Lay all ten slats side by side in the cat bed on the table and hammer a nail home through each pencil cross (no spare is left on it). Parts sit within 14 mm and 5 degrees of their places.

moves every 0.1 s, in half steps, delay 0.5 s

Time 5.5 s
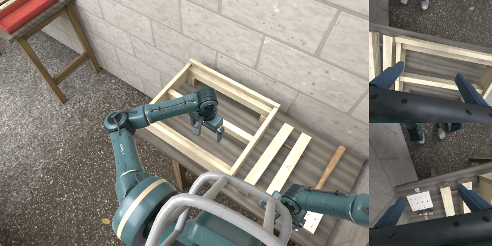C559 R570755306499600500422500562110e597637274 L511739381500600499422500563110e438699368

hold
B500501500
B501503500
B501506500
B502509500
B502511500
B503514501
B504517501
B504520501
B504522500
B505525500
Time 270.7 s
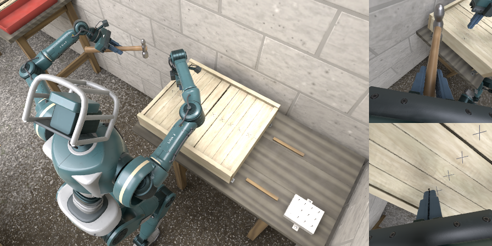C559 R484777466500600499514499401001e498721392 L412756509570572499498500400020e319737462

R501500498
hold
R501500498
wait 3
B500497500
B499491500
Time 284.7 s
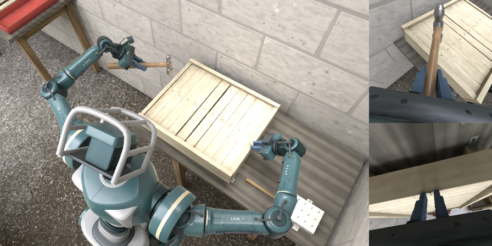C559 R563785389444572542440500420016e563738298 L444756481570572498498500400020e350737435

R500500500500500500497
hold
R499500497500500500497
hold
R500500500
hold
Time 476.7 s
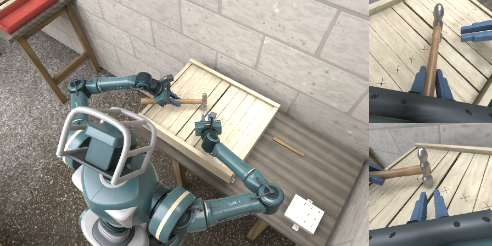C559 R513777424496549587600500505016e561739317 L483773441567574498497500400021e371747443

L426706502501498571500e504514498
L435668503499498551500
L491510499499502495500
L513450498501502472500
L513464498501502472500
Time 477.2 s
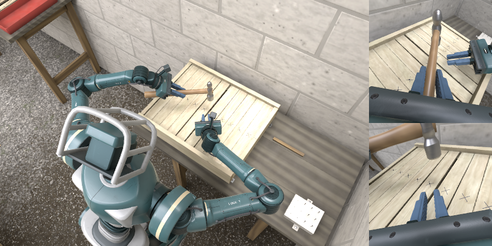C559 R513777424496549587600500505016e561739317 L491752440580561497496501400020e376744445

L510470499500500477500
L517446499499500478500
L540384499499500471500
L552360499499500471500
L494524499501500522500
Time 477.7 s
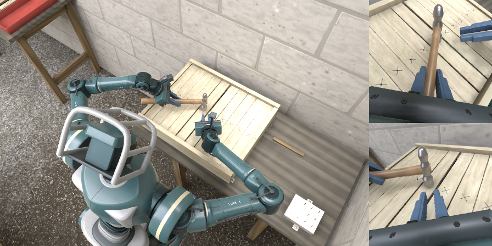C559 R513777424496549587600500505016e561739317 L483773441568573498497500400021e371746443

L426704502501500571500e499518497
L435668503500500549500e490516494
L488512500500500496500
L512452496499500474500
L513462498499500471500
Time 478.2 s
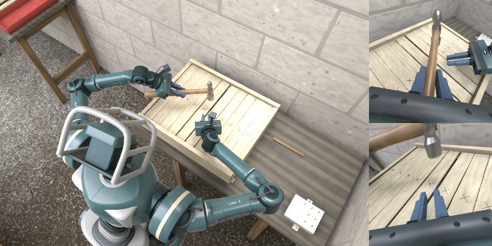C559 R513777424496549587600500505016e561739317 L491752440580560497496500400021e376744445

L512468500498500476500
L519444500500500477500
L540386499502500471500
L550362498501500472500
L493524500501500522500
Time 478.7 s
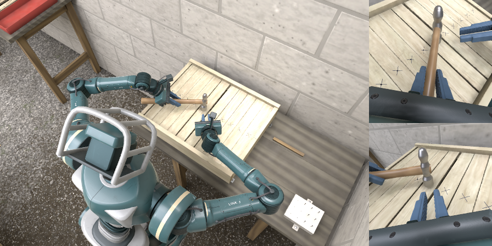C559 R513777424496549587600500505016e561739317 L483773440568573498497500400021e371746443

L426706502500500570500e502518497
L432676503500500547500e480522490
L487518499500500488500e471504490
L514446497500500469500e475500492
L518446501501500472500e487500494
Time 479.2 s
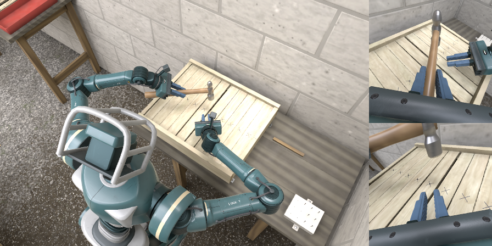C559 R513777424496549587600500505016e561739317 L491752440581559498497501400020e375744445

L510458515500502481500
L500464531499500486500
L498478546499500490500
L500490549
L501496533
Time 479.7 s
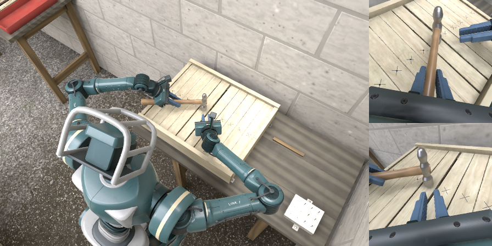C559 R513777424496549587600500505016e561739317 L483773440571571498497500400021e370746443

hold
L500496500
hold
R505500496
R529498475497506501500
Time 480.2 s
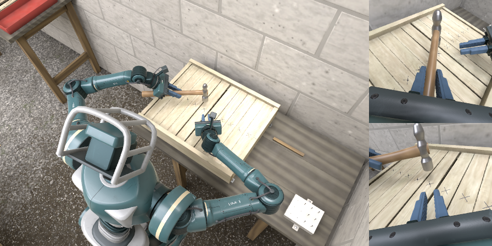C559 R513777424496549587600500505016e561739317 L484767450576565497496500400020e369746443

R557496453496514502500 L502498497500498496500
R577494435496520502500 L520500486501494498500
R584494427495522501500e507484404 L541506476500490500500
R588494425493522503500e499476406 L556512466500486500500
R590494426493522503500e493478404 L555518463502484501500
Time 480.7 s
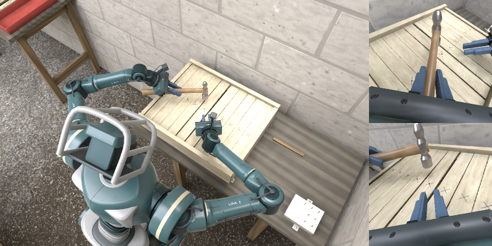C559 R515777422497549587600500503016e561739315 L484767451576565497496500400020e369746443

R590494426493524503500 L539526470509488501500
R587494426493524503500 L519534481515494498500
R585494425495522501500 L502538489516498496500
R586496424495522501500 L496536491515500498500
R586500424493522503500 L496526495
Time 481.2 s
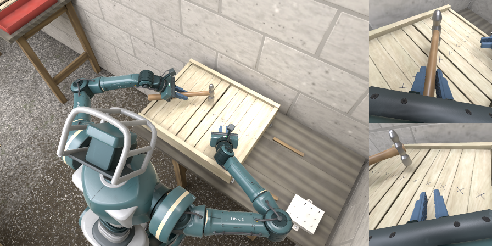C559 R537775403512554583599502484016e562735290 L494771444574567506507501400020e380748445

R586506424493522503500 L497526498
R583514424495522501500 L500516500499502502500
R583522422495524501500 L501508498500500504510
R581528421493524503500 L500504500500500504508
R581532421493524503500
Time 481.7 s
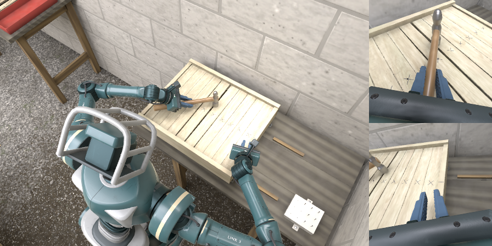C559 R560774383528559576593503464016e555734267 L496779441575564517511514402021e381753444

R578534421493522503500
R576536422493522503500e474506470 L500500500e500500500
R577536420493522503500 L502506501e502496501
R576536422495522501500 L502512501
R574538421495524501500 L501508503
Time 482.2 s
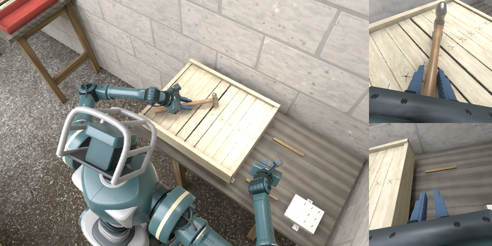C559 R582780362541563565583502445016e546734253 L496781441574565517511514401029e382753444

R573538423495522501500 L499504502500500500471
R566542430493520503500
R554548442496518502500
R532552466497510501500
R513552487
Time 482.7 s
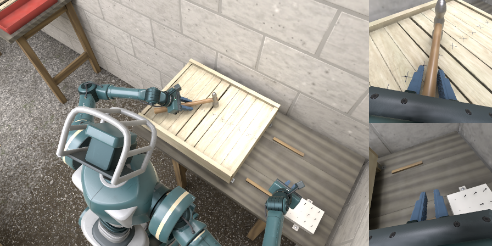C559 R601790341552567553571501429016e540735247 L496783441574565517510513401029e382753444

R501534498
hold
hold
R500500500
hold
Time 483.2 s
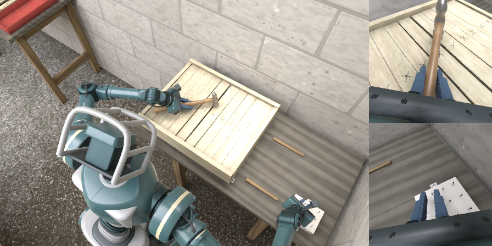C559 R613803328557570544562499421016e542734248 L496783442574565517511514402021e381753444

hold
R506512506
R511524509502500501500
R509526508
R505518503
R499510502
R500504500
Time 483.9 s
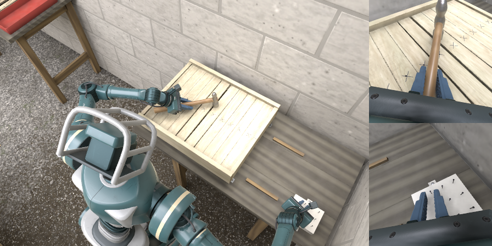C559 R613805328557570544562499421016e543735249 L496783442574565517511514402021e382753444

hold
hold
R500500500500500500497
hold
R500500500500500500497
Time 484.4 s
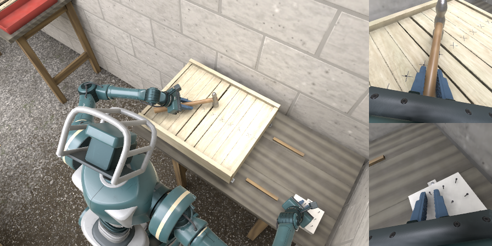C559 R614810330556570544562500421016e545735252 L496783442574565517511514402021e382753444

hold
R500500500500500500497
hold
R500500500500500500497
hold
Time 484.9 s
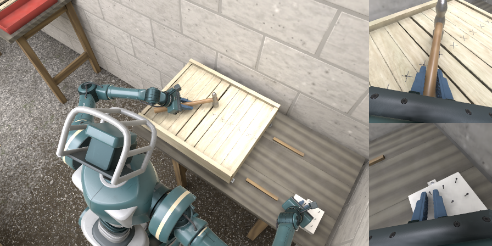C559 R614810330556570544562500421010e545735252 L496783442574565517511514402021e382753444

hold
hold
L501490498
R500500500500500500508 L501472498
L502454501
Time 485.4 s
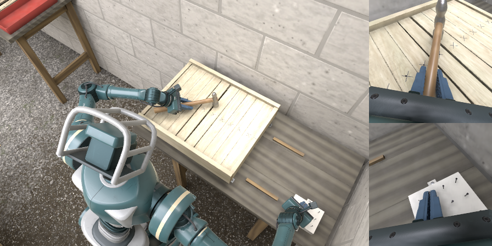C559 R614810330556570544562500421002e545735252 L496783442574565517511514402021e382753444

L502444504
R500494500 L500450504496504500500
R500482500 L499458506489510507500
R498466499 L499464509482516510500
R497446501 L500468512482516510500
R482436517501496498500 L499476509487512506500
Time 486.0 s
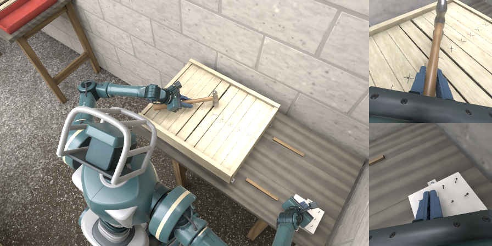C559 R614810330556570544562500421003e545735252 L496776442573567517510514401021e383750445

R458438542503488499500 L500486504
R437446562503482499500 L500494500498500496500
R430454570504478498500e499504502
R425460574505478499500e505506508 L500496500500500496500
R424462575505478499500e509504512
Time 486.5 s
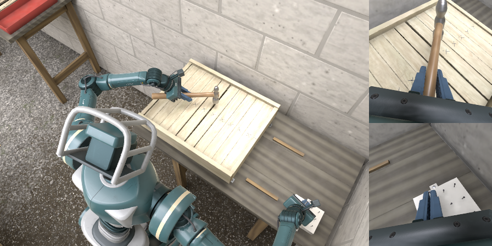C559 R613799331556569545562500422003e542734249 L496767444566575499497501400021e386743447

R424460575505478499500e515500518 L500496500
R425462574504478500500e519500523
R424462575504478500500
R425464574504478498500
R422466574504476498500
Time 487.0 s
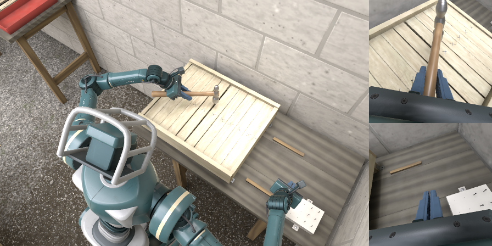C559 R595787349548567557576502435003e543735249 L496767444567575498497500400021e386744447

R423472577505476499500
R423478580505478499500
R425486581505478499500
R426490584505478499500
R429496583505478499500e533492581 Le496500500
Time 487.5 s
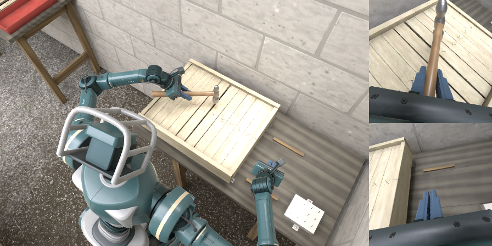C559 R575777369536564568587503452003e549734258 L496767444567575498497500400021e386744447

R427502585504478498500
R427502585504478498500
R426506584504478500500
R426504584504478500500e513504594
R427504585505478499500e507500596
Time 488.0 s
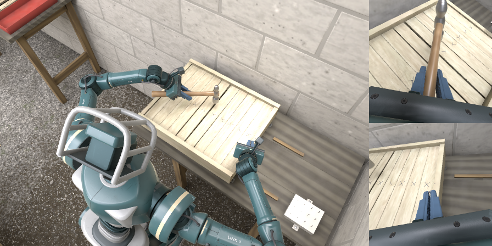C559 R555774392521560577595504471003e558733276 L496767444566575498497500400021e386743447

R429504583505478499500
R432506578505478499500
R439508570504480498500
R455516550504486498500
R474528527e492516533
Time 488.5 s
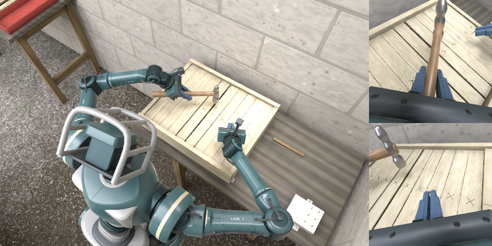C559 R536775414506557582599503490003e563734301 L496767444566575498497500400021e386743447

R489528510502498501500
hold
hold
hold
R501500498
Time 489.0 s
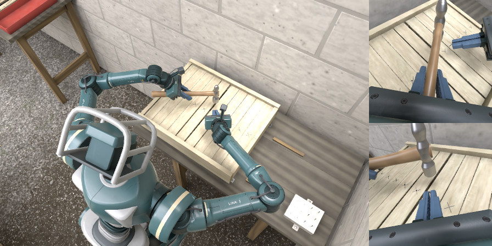C559 R522779430495555584600502505003e561737319 L496767444567575498497500400021e386743447

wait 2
R499506497
R499512497
R499512497
R500510500
R500510500
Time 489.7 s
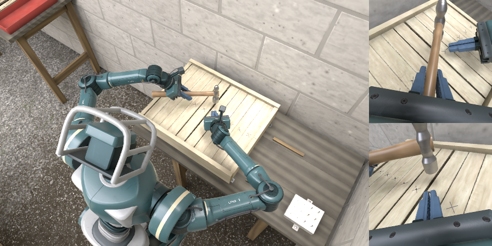C559 R522781431494554584600502505003e561738319 L496767444567575498497500400021e386743447

R500510500
R500512500
R501516503
R501518503497500501508
R502518501
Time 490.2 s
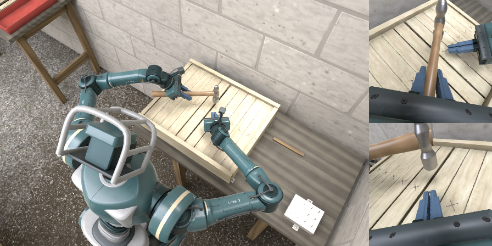C559 R522783430494554584600502505003e560740319 L496767444567575498497500400021e386743447

R500510500498500499508
R500510500
hold
hold
hold
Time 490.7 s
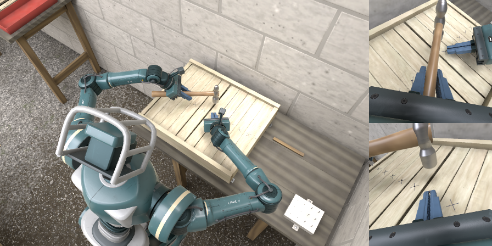C559 R522785431494554584600502506002e560742319 L496767444567575498497500400021e386743447

hold
R500508500497500501492
R500506500495500501500
R499504502487500499500
R501504503479502499500
R501504503475502499500
R501504503475500499500e491454530 Le496504500
hold
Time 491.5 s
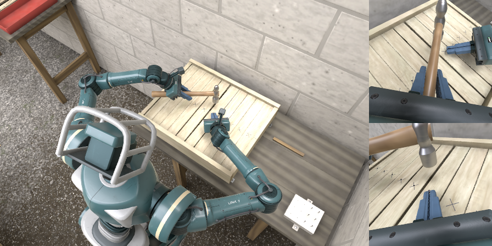C559 R522785431494554584600502506001e560742319 L496767444567575498497500400021e386743447

R500508500494500499500
hold
hold
hold
L501492463519500495500
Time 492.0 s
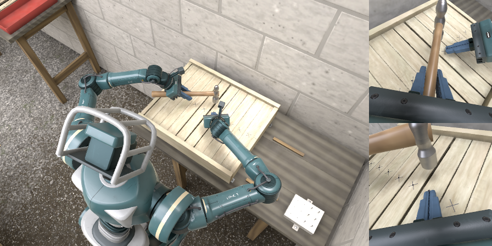C559 R522785431495568573600502505001e559732326 L496767444567575498497500400021e386743447

L501484433537500497500
L505468442530502497500
R501508498497500501500 L504472479
L483536501
L466596503
L474570501
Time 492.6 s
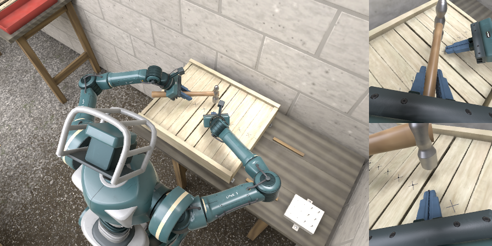C559 R522785431495568573600502505001e559732326 L496766439567574505498509400021e387742447

L503488499e504488500
L526426499
L531410500
L503494499
L468592502
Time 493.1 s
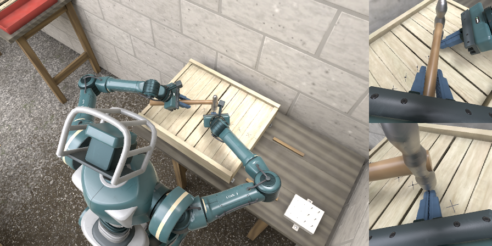C559 R522785431495568573600502505001e559732326 L492774435568573511497518402021e382746446

L470578503
L500490500
L527424498501500503500
L533406499e548450510
L503492499
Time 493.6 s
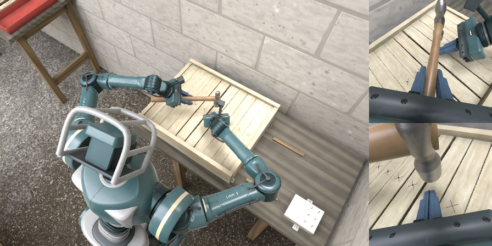C559 R522785431495568573600502505001e559732326 L494768434567573511497518402021e384744446

L467594504
L468586502
L497502505497500498500
L517460534479502504500
L522456565466500503500
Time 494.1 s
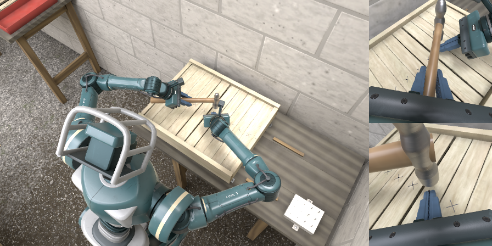C559 R522785431495568573600502505001e559732326 L497761435567574512497519402021e388740447

L517464553472498497500
L506484520
hold
L500498500
L500498500500500496500
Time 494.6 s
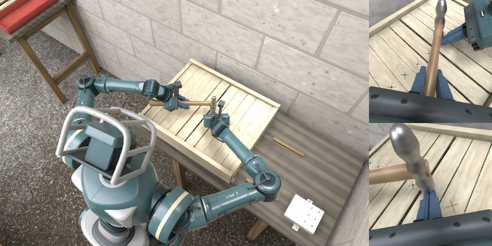C559 R522785431495568573600502505001e559732326 L494770439565576503495508400021e386743447

hold
L501494482510500495500
L503490448531500495500
L509474440534500495500
L513452463518502497500
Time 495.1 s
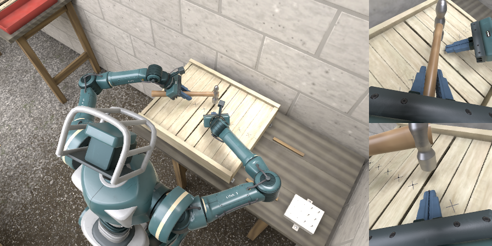C559 R522785431495568573600502505001e559732326 L496767444566575498497500400020e386742447

L499490495
L470578503
L461606502e448542489
L484538500
L509474520489500503500
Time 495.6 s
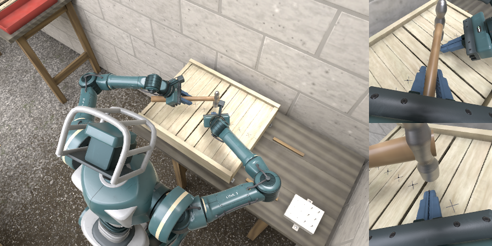C559 R522785431495568573600502505001e559732326 L497764435567573512497518402020e390739447

L521452555470500503500
L521458562466500498500
L511476535
hold
L500496500
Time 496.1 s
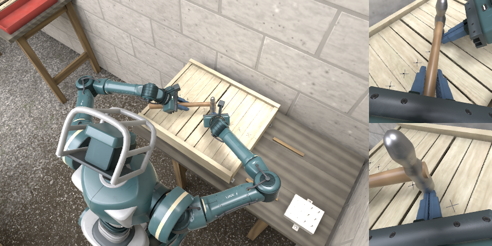C559 R522785431495568573600502505001e559732326 L493773435568573511497517402021e384743447

L500496500499500497500
hold
hold
R500504500 L502496501500500496500
R500500500497500501515
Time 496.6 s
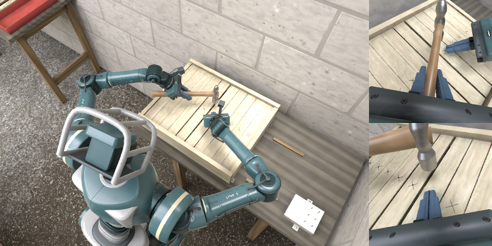C559 R522785431495568573600502505001e559732326 L496767444566575498496500400021e386742447

L500498500
hold
hold
R500498496
R501492482503500499500
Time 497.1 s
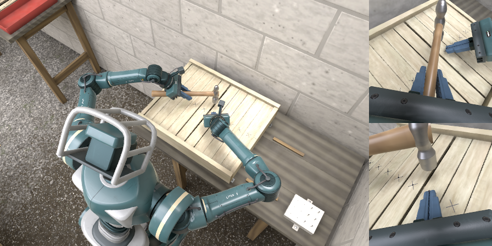C559 R522785431495569572600502505003e559732326 L496767444567575498496500400021e386742447

R502486466507500500500
R505478454517500499500
R504474447528500501500
R503472448532500501500
R504474455529500499500
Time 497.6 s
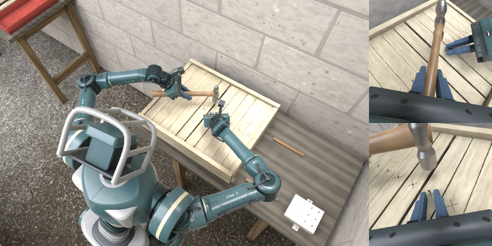C559 R522785430495569573600502505016e559732324 L496767444567575498496500400021e386742447

R502484473517500499500
hold
R500500500
R500500500
Re501494498 L501496491502500497500
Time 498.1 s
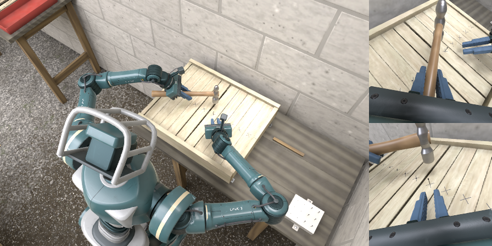C559 R523778417496551586600500505016e563739305 L496767444567575498496500400021e386742447

L502494447519500495500
L506482405535500493500
L522434410528504482500
L528410454511504478500
L488520504502498513500
L444648531500490547500
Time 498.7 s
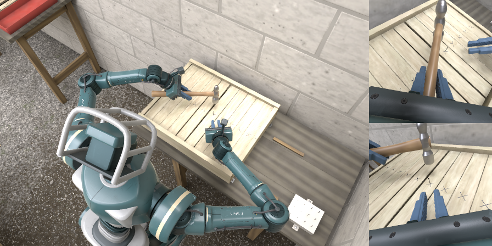C559 R524777416495549587600500505016e563739303 L496767443567575500497502400021e386741447

L451630526499494532500
L490520505500502488500
L510470492500504477500
L518456490499504478500
L536406482499504478500e518472504
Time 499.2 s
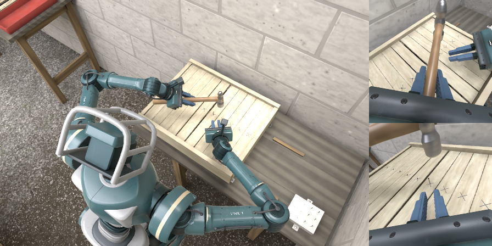C559 R523777416495549587600500505016e563739303 L496765430565575512496518402021e390740447

L544376478500504477500e534456506
Re500500500 L498492499501498510500e520480503
L447638526500490547500e504520498
L451622526498494529500
L491520504500502488500
